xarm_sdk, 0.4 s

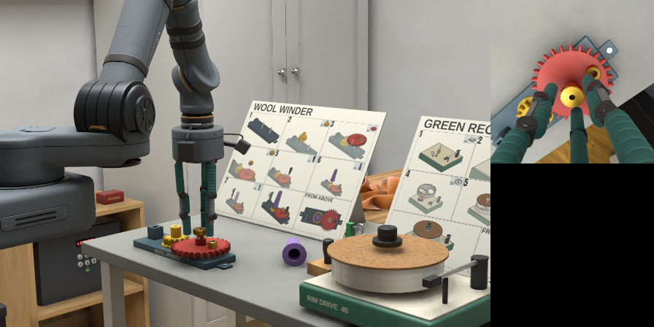R 436 10 69, 0 1 -100, 2 -100 -1, 38. Base. Camera -551 -1209 482, 66 73 -18, 74 -68 -2
arm.set_servo_cartesian([435.8, 9.9, 68.9, -179.5, 0.0, 1.4])
arm.set_gripper_position(250)
base.move(0.0, 0.0, 0.0)

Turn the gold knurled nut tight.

arm.set_servo_cartesian([435.7, 9.8, 69.0, -179.6, 0.0, 2.0])
arm.set_gripper_position(164)
base.move(0.0, 0.2, 0.0)
